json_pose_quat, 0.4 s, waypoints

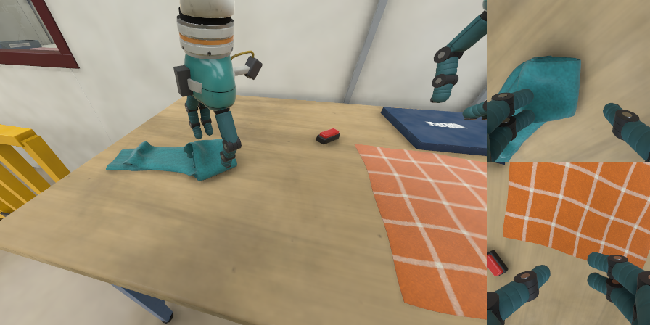R 500 -178 168, -1 0 -100, -93 -38 1, 37, tips 0 -27 145, 12 27 147, -12 26 147. L 427 158 77, 13 12 -98, -61 -78 -18, 70, tips 0 44 146, 12 -43 147, -12 -43 147. Base. Head 18 39. Camera 190 26 249, 74 24 -63, 31 -95 0
{"right": {"position": [0.500, -0.178, 0.168], "rotation": [0.000, 0.830, -0.558, -0.005], "gripper": 0.037, "thumb": [0.000, -0.027, 0.145], "index": [0.012, 0.027, 0.147], "middle": [-0.012, 0.026, 0.147]}, "left": {"position": [0.427, 0.158, 0.077], "rotation": [0.080, -0.941, 0.325, -0.042], "gripper": 0.070, "thumb": [0.000, 0.044, 0.146], "index": [0.012, -0.043, 0.147], "middle": [-0.012, -0.043, 0.147]}, "base": [0.000, 0.000, 0.000], "head": [0.311, 0.682]}

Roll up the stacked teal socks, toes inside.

{"right": {"position": [0.500, -0.177, 0.169], "rotation": [0.000, 0.831, -0.557, -0.005], "thumb": [0.000, -0.028, 0.146], "middle": [-0.012, 0.027, 0.147]}, "left": {"position": [0.421, 0.150, 0.073], "rotation": [0.128, -0.929, 0.343, -0.051], "thumb": [0.000, 0.044, 0.145], "middle": [-0.012, -0.043, 0.146]}, "base": [0.001, 0.000, 0.000], "head": [0.310, 0.680]}
